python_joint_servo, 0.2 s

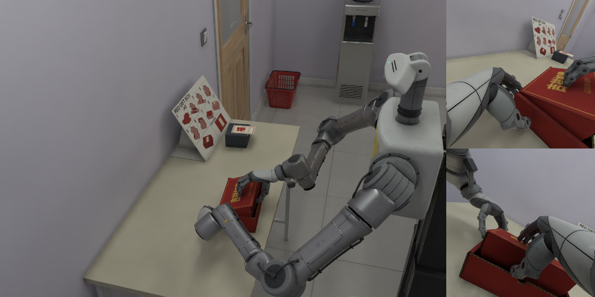R joints 36 39 -75 120 -19 -70 92, 563 -36 954, 39 22 -89, 90 12 42, 61, tips 12 13 134, 25 89 135, 7 90 135, -11 89 131. L joints 36 36 -42 90 82 -45 20, 646 67 908, -32 -64 -70, -90 44 0, 62, tips 12 -12 134, 25 -91 136, 7 -90 135, -11 -90 131. Torso joints 824. Base. Camera 162 1231 2064, 31 -78 -55, -94 -34 -5
right.servo_j([0.622, 0.686, -1.311, 2.097, -0.324, -1.216, 1.609])
right.gripper.move(0.061)
right.move_thumb(0.012, 0.013, 0.134)
right.move_index(0.025, 0.089, 0.135)
right.move_middle(0.007, 0.090, 0.135)
right.move_ring(-0.011, 0.089, 0.131)
left.servo_j([0.626, 0.636, -0.733, 1.578, 1.428, -0.788, 0.354])
left.gripper.move(0.062)
left.move_thumb(0.012, -0.012, 0.134)
left.move_index(0.025, -0.091, 0.136)
left.move_middle(0.007, -0.090, 0.135)
left.move_ring(-0.011, -0.090, 0.131)
torso.move(0.824)
base.move(0.000, 0.000, 0.000)

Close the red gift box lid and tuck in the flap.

right.servo_j([0.620, 0.684, -1.310, 2.089, -0.328, -1.209, 1.613])
right.gripper.move(0.045)
right.move_thumb(0.013, 0.017, 0.134)
right.move_middle(0.007, 0.086, 0.135)
right.move_ring(-0.011, 0.090, 0.131)
left.servo_j([0.626, 0.636, -0.734, 1.577, 1.430, -0.789, 0.351])
left.gripper.move(0.061)
left.move_index(0.026, -0.088, 0.136)
base.move(0.000, 0.000, 0.001)
